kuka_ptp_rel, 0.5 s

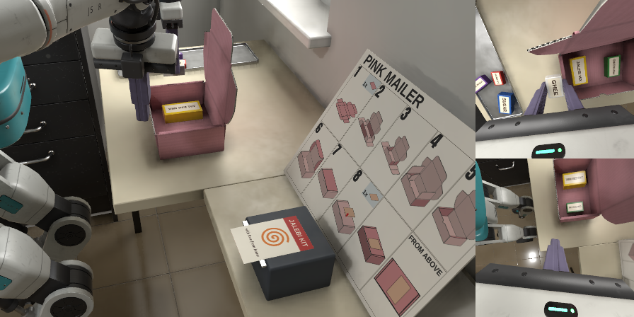R joints 134 62 -123 121 120 -74 -24, 370 -211 172, 0 28 -96, 96 -26 -7, 0. L joints 87 30 -80 94 88 -99 60, 477 121 107, 0 0 -100, -8 -100 0, 39. Torso joints 266. Base. Camera 337 -970 607, 22 78 -59, 96 -27 1

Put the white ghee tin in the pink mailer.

R: PTP_REL {A1 -0.05, A2 -0.01, A3 -0.04, A4 0.06, A5 -0.08, A6 0.09, A7 0.05}
L: PTP_REL {A1 1.34, A2 -18.29, A3 -1.72, A4 -12.71, A5 -0.73, A6 1.20, A7 8.47}
L: GRIP(34.0)
